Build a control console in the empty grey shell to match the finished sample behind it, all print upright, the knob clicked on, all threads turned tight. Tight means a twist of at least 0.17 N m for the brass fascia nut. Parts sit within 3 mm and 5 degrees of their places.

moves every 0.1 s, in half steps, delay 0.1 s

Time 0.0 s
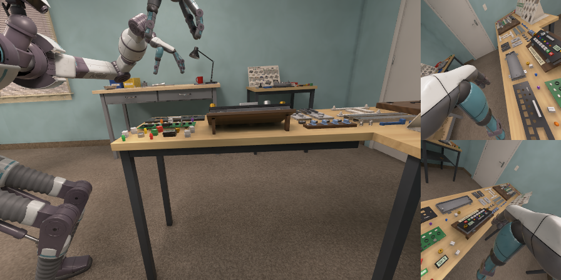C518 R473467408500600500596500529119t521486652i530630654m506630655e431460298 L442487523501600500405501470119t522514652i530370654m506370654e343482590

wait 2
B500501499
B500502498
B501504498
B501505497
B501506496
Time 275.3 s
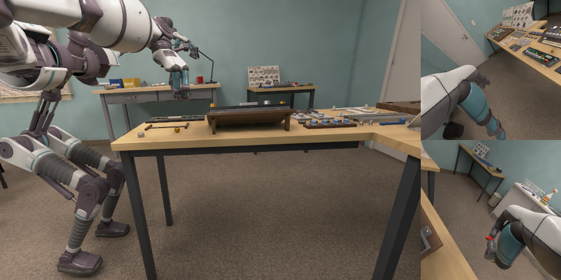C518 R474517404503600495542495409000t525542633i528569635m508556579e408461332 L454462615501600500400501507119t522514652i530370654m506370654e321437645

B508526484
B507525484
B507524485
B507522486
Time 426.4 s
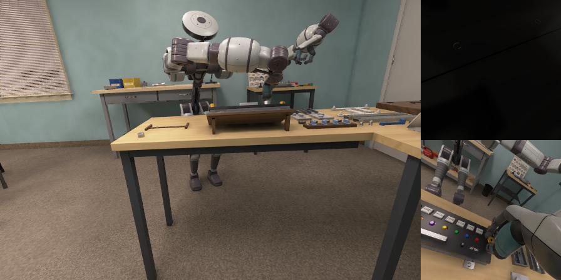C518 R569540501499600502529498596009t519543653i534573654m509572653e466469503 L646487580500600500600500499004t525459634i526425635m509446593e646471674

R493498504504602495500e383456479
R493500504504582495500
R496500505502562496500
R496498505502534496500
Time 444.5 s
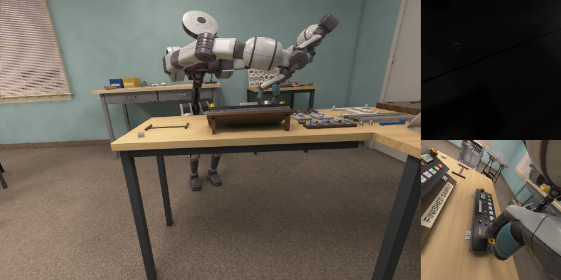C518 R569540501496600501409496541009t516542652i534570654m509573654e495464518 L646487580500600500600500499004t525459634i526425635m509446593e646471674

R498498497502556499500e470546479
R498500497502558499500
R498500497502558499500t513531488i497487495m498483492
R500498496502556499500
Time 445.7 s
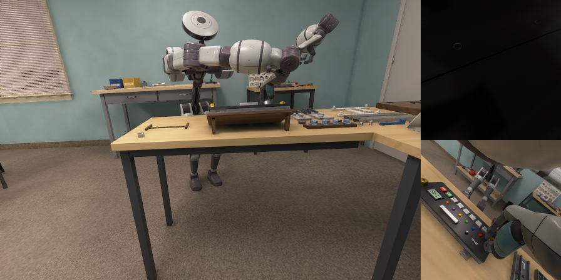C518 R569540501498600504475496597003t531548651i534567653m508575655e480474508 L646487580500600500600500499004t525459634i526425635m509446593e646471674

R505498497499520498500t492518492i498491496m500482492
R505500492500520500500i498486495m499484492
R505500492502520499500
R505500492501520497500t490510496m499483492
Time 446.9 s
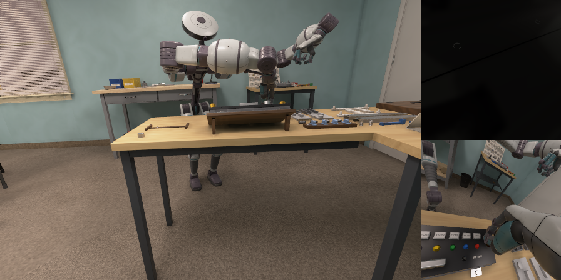C518 R569539502501600504555497583000t536561646i535572656m509572655e453472499 L646487581500600500600500499004t525459634i526425635m509446593e646471674

R500504488501556497500e441468492
R499506487500556496500t490512495e445462495
R498504485500544496500e456470497
R497506488501530497500
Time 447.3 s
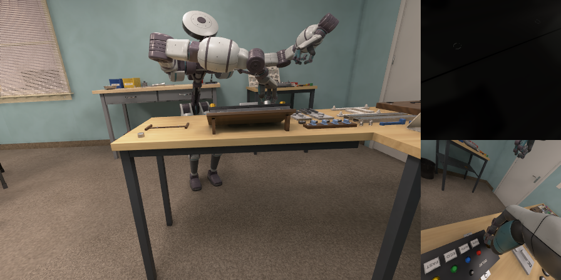C518 R569539502503600503583496556000t536562646i535572656m509571655e442464498 L646487581500600500600500500004t525459634i526425635m509446593e646471674

R497506488499516498500
hold
hold
hold
R499502498500500500500
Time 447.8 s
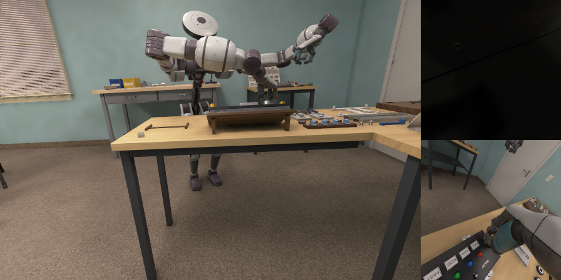C518 R569539503503600503588495548000t536562646i535572656m509571655e438461498 L647487581500600500600500499004t525459634i526425635m509446593e646471674

hold
hold
Ri496480492
hold
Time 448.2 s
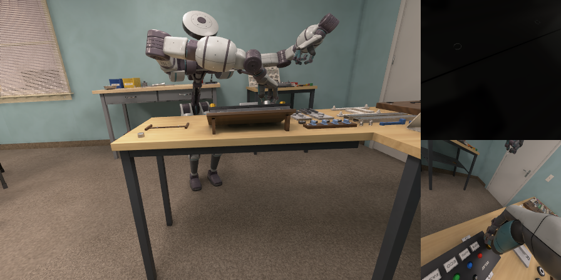C518 R570539503503600504588495548000t535562647i535573656m509569654e439461498 L647487580500600500600500499004t525459634i526425635m509446593e646471674

Rt495511495
Rt494503498i496486494m499490494
Rt491487504i499500499m500502498
Rt489474506i500510501m501510500
Rt488472507i500510501m501512501
Rt487471506i500507500m501511501
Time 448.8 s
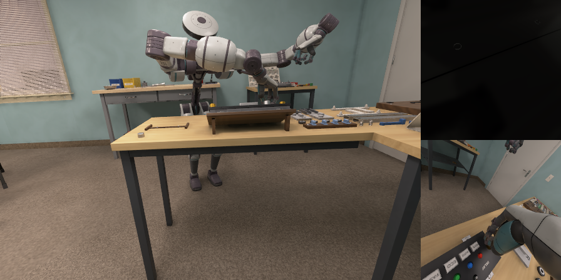C518 R570539503503600504588495548000t534559647i534575656m509572653e439461498 L647487580500600500600500499004t525459634i526425635m509446593e646471674

Rt486479503i499502499m500505500
R503502498t494494501m500501500
Rt499502500i500499499m500499500
R500490496t502506500
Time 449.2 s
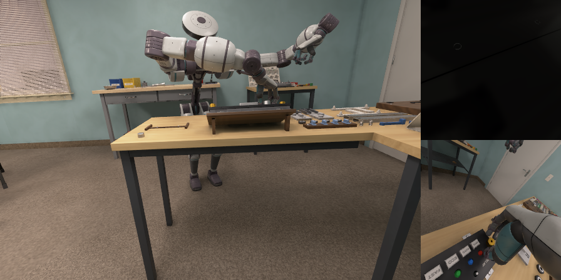C518 R569540502503600503588495547033t519529653i534582655m509582654e438461498 L646487580500600500600500499004t525459634i526425635m509446593e646471673

R496484490497498499500i500499500m500499500
R496486490497474499500
R500492496500444500500t501502500
R502500499501420502500
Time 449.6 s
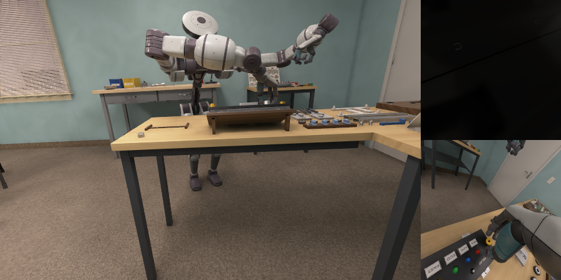C518 R569537501504600502584496554026t521534653i534581655m509581654e439462498 L646487580500600500600500499004t525459634i526425635m509446593e646471674

R504500500501406502500
R504498502499398503500
R504498502499396503500
R504498502499398503500
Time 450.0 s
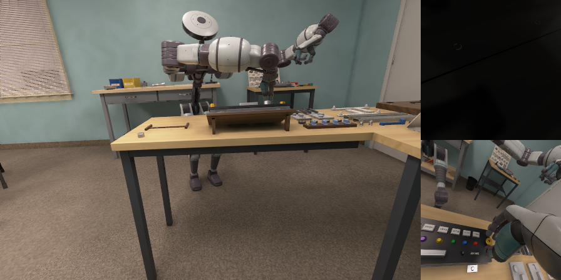C518 R569536500503600504541495591025t521536653i534581655m509580654e458472500 L646487580500600500600500499004t525459634i526425635m509446593e646471674

R502500503498398504500
R501500502496398505500
R502498503496398505500e595474549
R502498503496396505500e580440549
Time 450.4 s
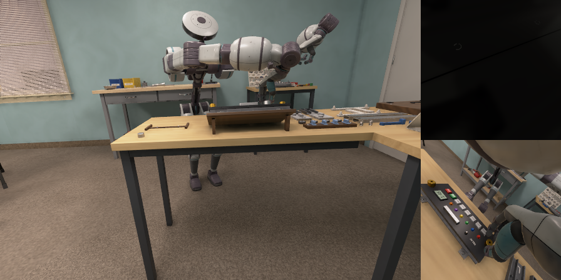C518 R569536500500600504466496594025t521536653i534581655m509580654e482472509 L646487580500600500600500499004t525459634i526425635m509446593e646471674

R502496503496396505500e562420546
R501496502496398505500e540426537
R498498501498398504500e510454515
R498498501497398502500e484480493
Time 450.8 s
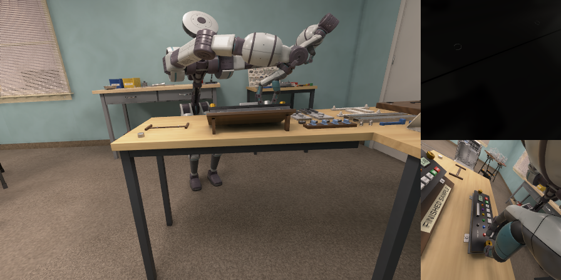C518 R569535501497600501407496535025t521536653i534581655m509580654e494459518 L647487580500600500600500499004t525459634i526425635m509446593e646471674

R498498501498398501500e462500477
R498498501498396501500e451512467
R498498501498398501500e441520462
R501498502497398499500e434506463
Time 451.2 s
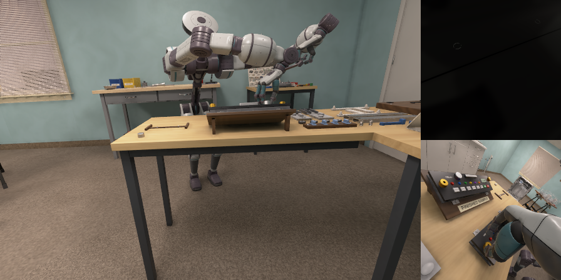C518 R569535501496600498408496460025t521536653i534581655m509580654e488458514 L646487580500600500600500499004t525459634i526425635m509446593e646471674

R501498502497398499500
R497498502497398499500
R497498502500398500500e403472466
R498498501502396499500e392494464
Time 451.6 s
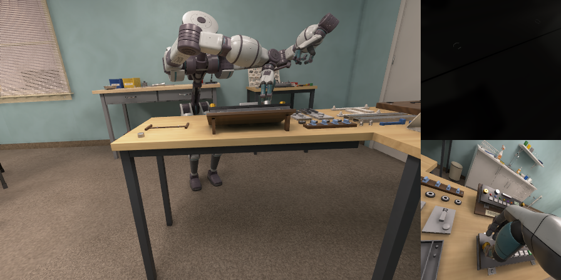C518 R569534501498600495462494408025t521536653i534581655m509580654e473454507 L646487580500600500600500499004t525459634i526425635m509446593e646471674

R497498499502396499500
R496496498502398499500
R496496500502398499500
R497498502501404497500
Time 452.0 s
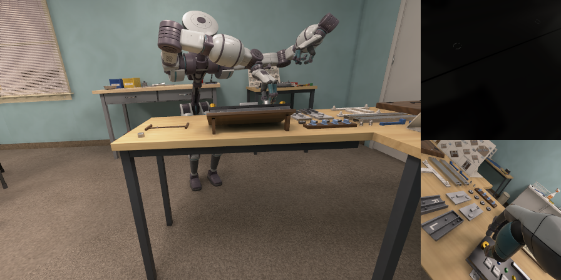C518 R569534500500600495537495407025t521536653i534581655m509581654e451452501 L646487580500600500600500499004t525459634i526425635m509446593e646471674

R497498499502410496500
R498500497503420498500e440486498
R498498497503436498500e469452507 Le499496503
R499496498503444498500e487438513
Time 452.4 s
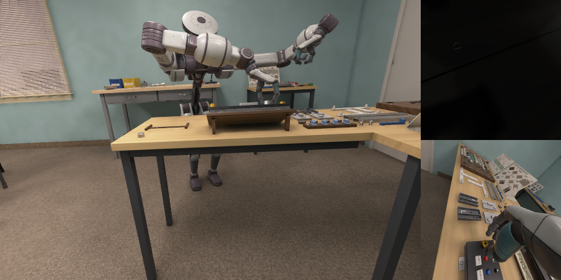C518 R569534501502600496587496450025t521536653i534581655m509580654e434452499 L646487580500600500600500499004t525459634i526425635m509446593e646470674

R498498497503454498500e494464509
R500502496502474499500
R498508497502492499500
R499506498
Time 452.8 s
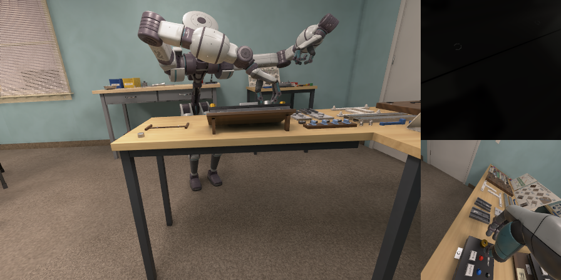C518 R568533500504600498598496479025t521536653i534581655m509580654e433444501 L647487580500600500600500500004t525459634i526425635m509446593e646471674

hold
hold
hold
hold
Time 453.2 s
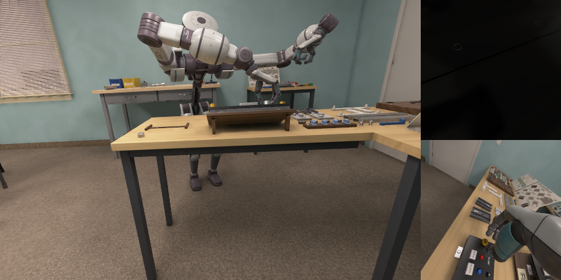C518 R568534500504600498598496480025t521536653i534581655m509580654e432444500 L646487580500600500600500499004t525459634i526425635m509446593e646471674

R501504506t500501500i500498499m500499500
R506510513t500502500i500497499
R505518511t500500501i500499499
R503524505502500499500t500502500i500499500m500499500
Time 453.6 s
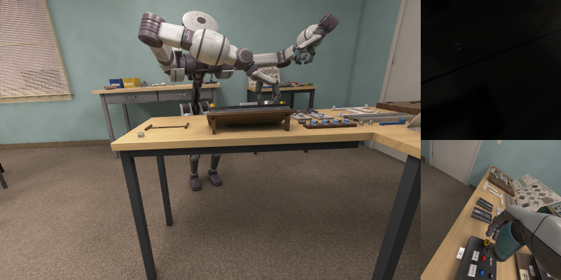C518 R569535502504600498598496480022t522537653i534579654m509580654e433445500 L646487580500600500600500499004t525459634i526425635m509446593e646471674

R501524502t499500500i500501500
R500520500t500500499
Rt500499500
hold
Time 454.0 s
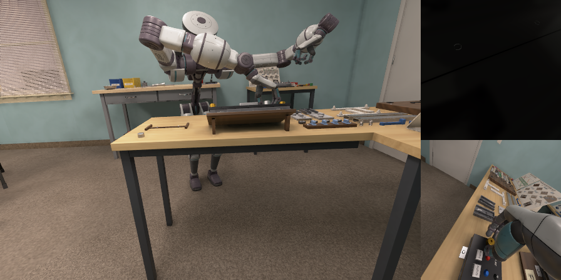C518 R569540502504600499598496480022t521537653i534579654m509579654e434448500 L646487580500600500600500499004t525459634i526425635m509446593e646471674

R500500500
hold
Rt500502500m500499500
Rt500505500i500496500m500495500
hold
Rt500502500m500495500
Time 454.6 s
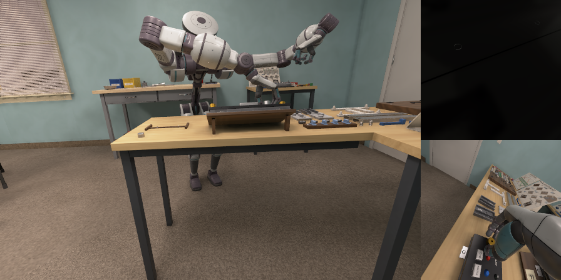C518 R569540502504600499598495480020t521538653i534579654m509578654e434448500 L646487580500600500600500499004t525459634i526425635m509446593e646471674

Rt500499500i500496500m499500500
hold
Ri500496501
Ri500496500m501500500
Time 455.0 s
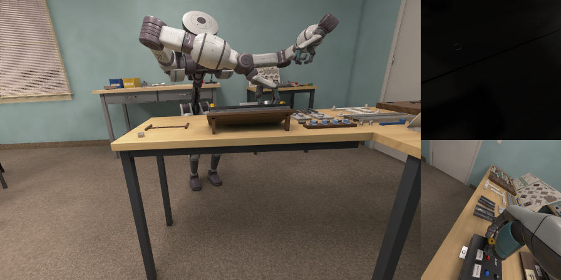C518 R569540502504600499598495480016t521538653i534574654m509575655e434448500 L646487580500600500600500499004t525459634i526425635m509446593e646471674

Ri500495500m501500500
Rt501507499i499497499m500497499
Rt502520494i498492496m499492496
Rt503531489i497487494m499487494
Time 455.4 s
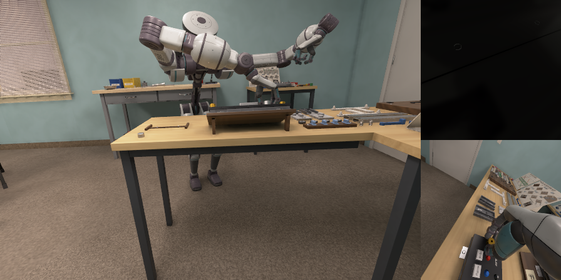C518 R569540502504600499598495480014t521539653i534571655m509575654e434448499 L646487580500600500600500499004t525459634i526425635m509446593e646471674

R500500500500502500500t504532487i497485493m499486493
R500500500500522500500t503528490i497486495m499488495e498518497 Le500498500
R500500500500544500500t504530488i497485494m499486494e501528494
R502498499500554500500
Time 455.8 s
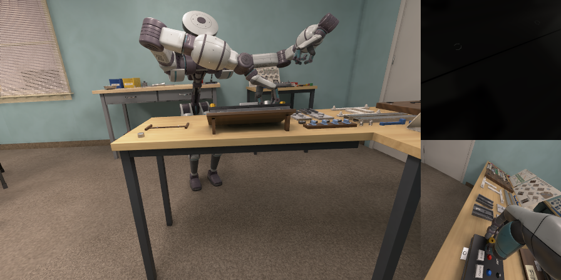C518 R569540502504600499595496469010t520542653i534571654m508574654e434450499 L646487580500600500600500499004t525459634i526425635m509446593e646471674

R502498499500556500500
R502498499497556499500
R501498497497556499500
R501498497498556501500t508528489m500484492
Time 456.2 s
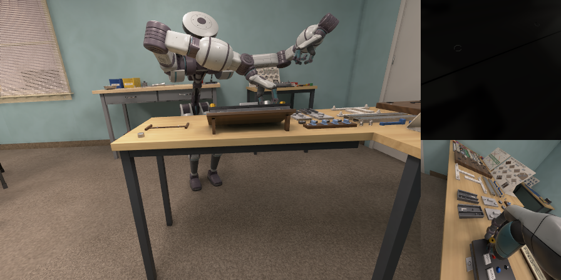C518 R569540503504600498575496434008t517543652i534568653m508575654e438453499 L647487580500600500600500500004t525459634i526425635m509446593e646472673

R500498496498556501500
R500498496498556501500t512528489
R498498497499554503500e557494512
R497498495499542503500t515528489i496491496m498481491 Le499494503
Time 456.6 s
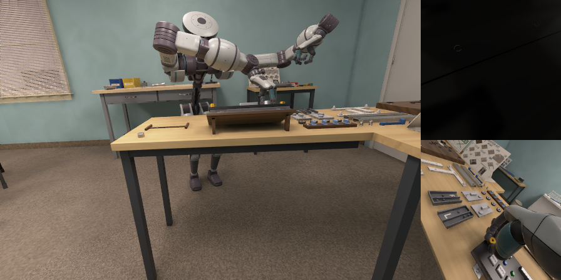C518 R570540503503600496542496409007t514544651i534565653m509577655e448454500 L647487580500600500600500499004t525459634i526425635m509446593e646472673

R496498493498528501500
R494498494498522501500i497494497m498479490
R491498494501522502500t502525490i498493498m499478490
R490498495501520502500t495520492i499492497m500482493
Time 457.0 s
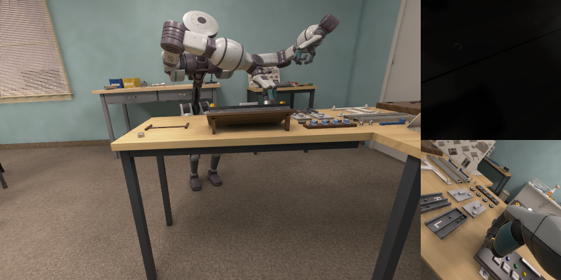C518 R571540503502600495523495403000t531552650i532565652m508576655e457453502 L647487580500600500600500499004t525459634i526425635m509446593e646471674

R489500497501520502500t494521491
R489500497499520503500t495523490i498489495m500482492
R489502497499520503500
R489502497501520502500m498481492
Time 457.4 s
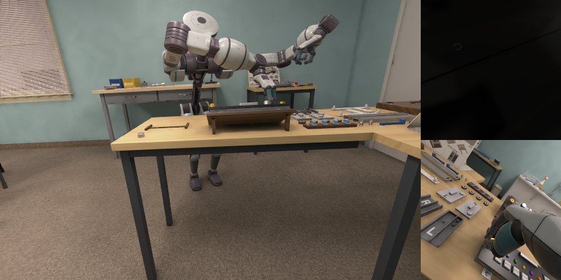C518 R571540502501600495509495400000t532552650i533563652m510577655e461454503 L647487580500600500600500499004t525459634i526425635m509446593e646471674

R488500500501520502500i498489496m497481492
R488500503501520502500
R488502503501522502500i497485494
R492502503501534502500t491521491m499482492e534498512
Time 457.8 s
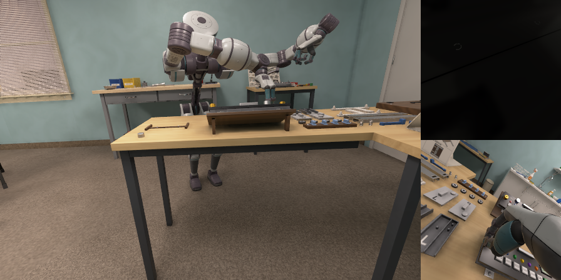C518 R570540502501600495494495400000t535553650i534567655m508574655e464454504 L647487580500600500600500499004t525459634i526425635m509446593e646471674

R492502503501548502500t491521491e547496518
R492502503502554503500e549506519
R493502507502556503500i497485494m500483492e546520516
R496502509501556502500i495479492e542552511
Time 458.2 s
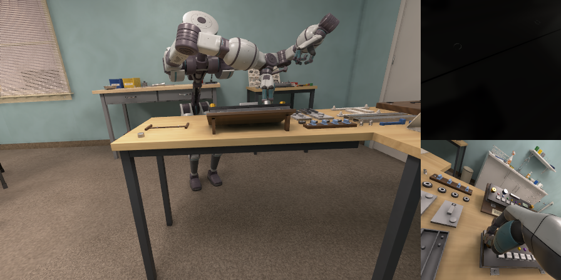C518 R570540501500600495464496407000t536561647i535572656m508570654e473455507 L647487580500600500600500499004t525459634i526425635m509446593e646471673

R498502508501556502500e535580506
R498504508504554502500
R500504512504554502500i496478491e543516520
R501504513501554502500e548478527
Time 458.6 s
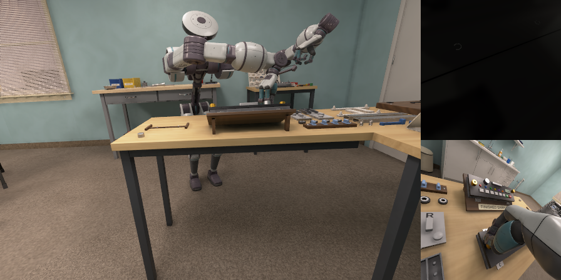C518 R569540500498600497426496433000t535561647i533572656m510570654e480467509 L646487580500600500600500499004t525459634i526425635m509446593e646471673

R501502513501554502500e546470528
R504502514503554501500e542480526
R506504513503556501500m498486493e537486524
R506504513503556501500e533490522
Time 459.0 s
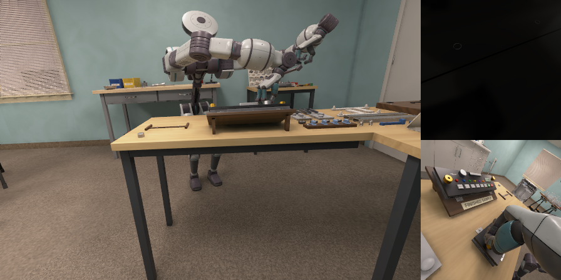C518 R568540500496600497405496469000t535562647i533572656m510569654e488462514 L646487580500600500600500499004t525459634i526425635m509446593e646471674

R507504512504554500500e528498518
R510504512504554500500e522502517
R510504512503554498500e521508511
R511506510502554499500e514514508
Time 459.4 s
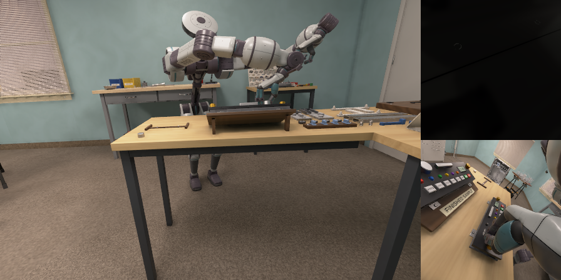C518 R568539501495600499401495511000t534562647i533572656m509569654e493461517 L646487580500600500600500499004t525459634i526425635m509446593e646471673

R513506509503554498500e508522502
R513506509503556498500e501528497
R511506507503556498500e492538491
R513506506503556498500e483546487
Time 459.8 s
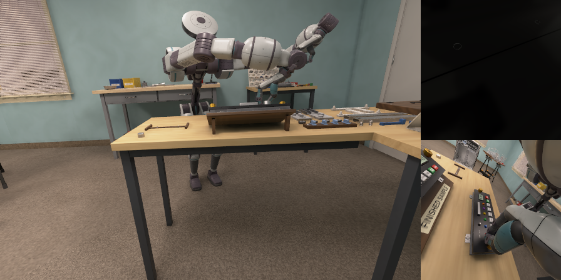C518 R568539501495600501413495550000t534562647i533572656m509571655e494464517 L646487580500600500600500499004t525459634i526425635m509446593e646471674

R512506504502556496500e477544482
R511506503502556496500
R511506503503556498500
R513506501503556498500
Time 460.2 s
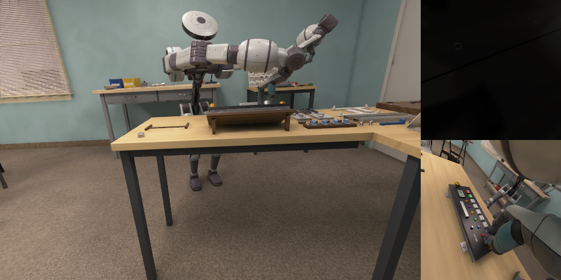C518 R568539502496600502437496577000t535562647i533572656m509571655e488471513 L646487580500600500600500499004t525459634i526425635m509446593e646471674

R512506500502554496500
R511508498502542496500
R510508496502528496500
R510508496501520497500
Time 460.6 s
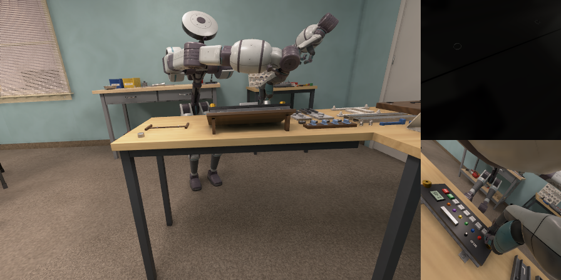C518 R568539502497600504471496596000t535562647i533572656m509570655e480473509 L646487581500600500600500500004t525459634i526425635m509446593e646471674

R510508496501518497500
R510506496502520496500
R510506496502520496500
R508508495501520497500
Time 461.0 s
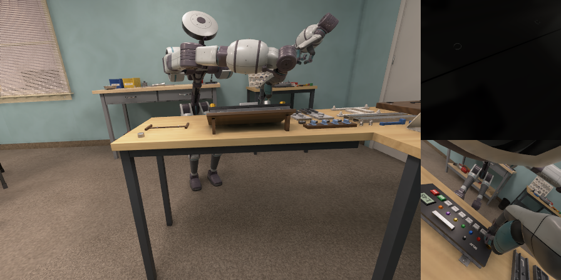C518 R568539502498600504485495599000t535561647i533572656m509571655e476474507 L646487580500600500600500499004t525459634i526425635m509446593e646471674

R510508494501520497500
R510506494500520496500
R508506495500520496500
R509508492501520497500
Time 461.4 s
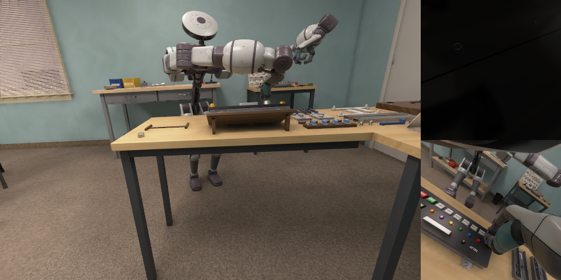C518 R568539503499600504498496600000t535561647i533572656m509571655e471474505 L646487581500600500600500499004t525459634i526425635m509446593e646471674

R509508492501522497500
R507506493499536498500
R506506491499546498500
R505506490501532497500
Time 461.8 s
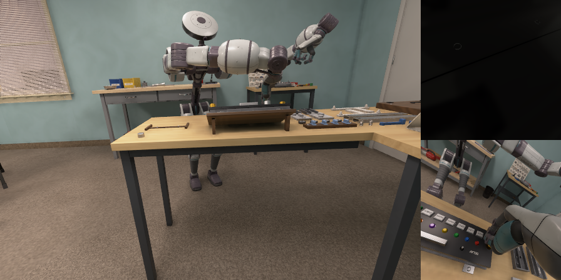C518 R568539503499600504520496598000t535561647i533572656m509569654e465474502 L646487581500600500600500499004t525459634i526425635m509446593e646471674

hold
hold
R505502490500498496500t493512495i497479492
R505496490500494496500t493503499i498486495m499492495
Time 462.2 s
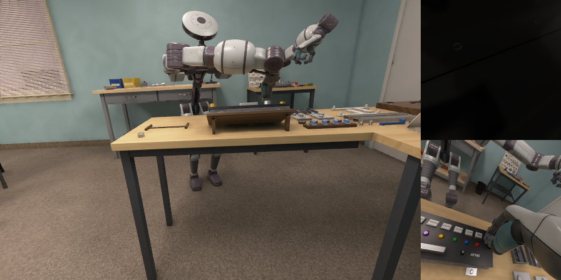C518 R569539503500600504529496596000t535561647i533572656m509570654e461474501 L646487581500600500600500499004t525459634i526425635m509446593e646471674

R505488490501488497500t490487504i500502499m499503498
R505482490501484497500t488475506i500506498m500511500
R506480491500482496500t488475506i500508499m500511501
R507482493500482496500t487478504i500508500
